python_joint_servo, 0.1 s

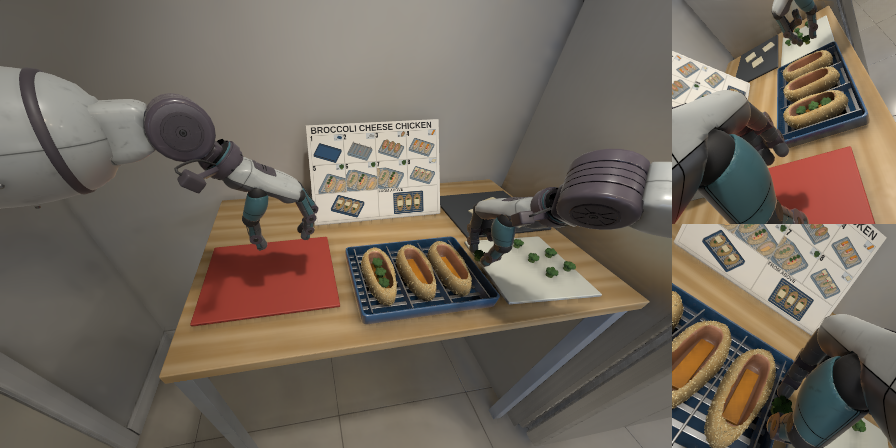R joints -1 95 26 131 61 -59 53, 596 -391 967, 0 -1 -100, 100 0 0, 9, tips 21 36 153, 24 77 155, 9 55 81. L joints 134 47 -101 115 103 -50 -8, 639 35 1029, -1 1 -100, -29 96 1, 67, tips 22 -14 153, 30 -101 155, 6 -102 155. Torso joints 403. Base. Camera 232 -13 1367, 78 -11 -61, -14 -99 0
right.servo_j([-0.020, 1.666, 0.459, 2.286, 1.066, -1.021, 0.929])
right.gripper.move(0.009)
right.move_thumb(0.021, 0.036, 0.153)
right.move_index(0.024, 0.077, 0.155)
right.move_middle(0.009, 0.055, 0.081)
left.servo_j([2.332, 0.828, -1.757, 2.012, 1.805, -0.867, -0.148])
left.gripper.move(0.067)
left.move_thumb(0.022, -0.014, 0.153)
left.move_index(0.030, -0.101, 0.155)
left.move_middle(0.006, -0.102, 0.155)
torso.move(0.403)
base.move(0.000, 0.000, 0.000)

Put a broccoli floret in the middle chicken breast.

right.servo_j([-0.154, 1.828, 0.531, 2.326, 1.009, -0.965, 1.147])
right.gripper.move(0.000)
right.move_thumb(0.022, 0.043, 0.152)
right.move_index(0.025, 0.070, 0.153)
left.servo_j([2.327, 0.828, -1.760, 2.011, 1.802, -0.863, -0.149])
left.gripper.move(0.068)
torso.move(0.405)
